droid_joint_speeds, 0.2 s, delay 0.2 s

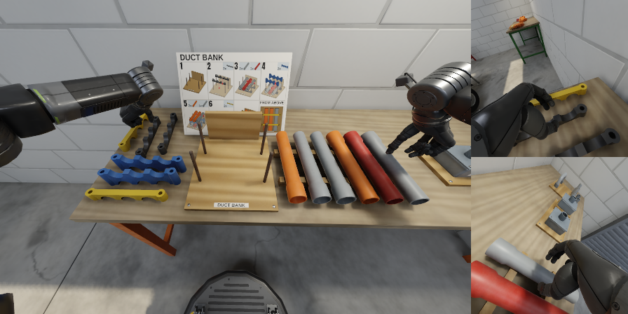R joints 126 66 -114 92 70 -103 112, 503 -498 96, 0 7 -100, -1 -100 -7, 49, tips 15 15 124, 23 79 125, 6 79 125, -10 40 66, -22 39 60. L joints 115 36 -114 74 64 -88 139, 675 363 78, 39 2 -92, 6 -100 0, 29, tips 15 -25 124, 24 -69 126, 7 -68 125, -10 -40 66, -21 -39 60. Torso joints 171. Base. Head 1 39. Camera 170 1 447, 65 1 -76, 1 -100 0

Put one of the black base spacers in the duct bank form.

[0.00, 0.00, 0.00, -0.01, 0.00, 0.00, 0.00, 0.49, 0.000, 0.000, 0.000, 0.000, 0.000, 0.000, 0.000, 0.000, 0.000, 0.000, 0.000, 0.000, 0.000, 0.000, 0.000, 0.00, 0.00, 0.00, -0.01, 0.00, 0.00, 0.00, 0.70, 0.000, 0.000, 0.000, 0.000, 0.000, 0.000, 0.000, 0.000, 0.000, 0.000, 0.000, 0.000, 0.000, 0.000, 0.000, 0.000, 0.000, 0.000, 0.00, 0.00, 0.00]
